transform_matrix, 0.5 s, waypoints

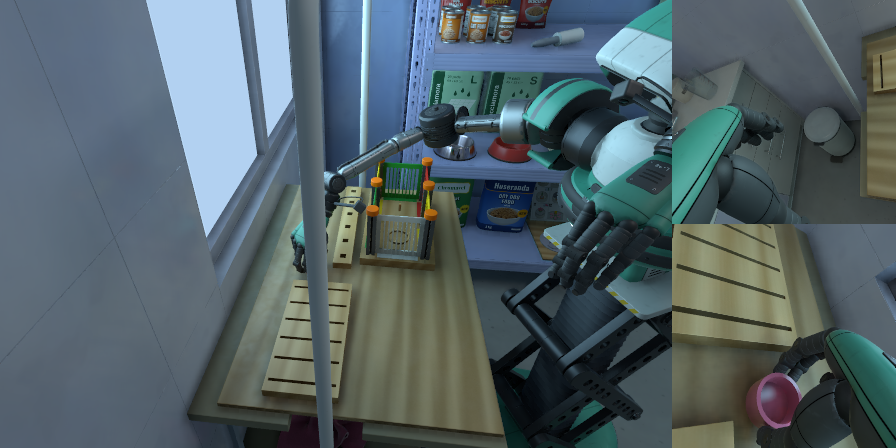R 603 -316 37, 0 1 -100, 81 58 0, 50, tips 15 11 125, 24 75 125, 6 77 125, -10 40 66, -21 39 60. L 349 199 418, 0 0 -100, -98 -18 0, 96, tips 15 12 123, 21 -106 124, 4 -106 125, -13 -107 122, -28 -104 102. Base. Camera 757 485 754, -21 -78 -59, -96 27 -1
right matrix: -0.583 0.813 -0.001 0.603 0.813 0.583 0.006 -0.316 0.005 0.002 -1.000 0.037; gripper: 0.050; thumb: 0.015 0.011 0.125; index: 0.024 0.075 0.125; middle: 0.006 0.077 0.125; ring: -0.010 0.040 0.066; little: -0.021 0.039 0.060
left matrix: 0.185 -0.983 0.002 0.349 -0.983 -0.185 0.001 0.199 0.000 -0.002 -1.000 0.418; gripper: 0.096; thumb: 0.015 0.012 0.123; index: 0.021 -0.106 0.124; middle: 0.004 -0.106 0.125; ring: -0.013 -0.107 0.122; little: -0.028 -0.104 0.102
base: 0.000 0.000 0.000

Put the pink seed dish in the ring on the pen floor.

right matrix: -0.582 0.813 -0.001 0.603 0.813 0.582 0.005 -0.317 0.005 0.002 -1.000 0.047; gripper: 0.032; thumb: 0.016 0.028 0.122; index: 0.023 0.066 0.124; middle: 0.006 0.068 0.123; ring: -0.010 0.040 0.061; little: -0.020 0.039 0.056
left matrix: 0.185 -0.983 0.002 0.349 -0.983 -0.185 0.000 0.199 0.000 -0.002 -1.000 0.418
